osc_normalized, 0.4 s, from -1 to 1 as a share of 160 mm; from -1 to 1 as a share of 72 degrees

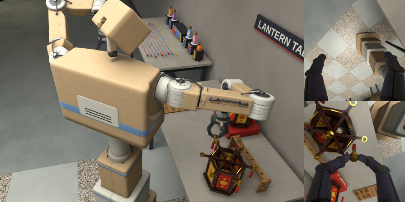R 247 -430 320, -1 3 -100, -26 97 3, 14, tips 0 -16 145, 0 14 146. L 350 284 544, 0 0 -100, 0 -100 0, 126, tips 0 75 146, 0 -74 147. Base. Camera -699 -496 1231, 72 33 -62, 43 -90 2

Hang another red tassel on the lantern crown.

[-0.005, 0.002, 0.001, 0.000, 0.000, 0.000, 1.00, 0.000, 0.000, 0.000, 0.000, 0.000, 0.000, -0.004, 0.008, -0.001, 0.000, 0.000, 0.000, -1.00, 0.000, 0.000, 0.000, 0.000, 0.000, 0.000, -0.192, 0.264, 0.003]
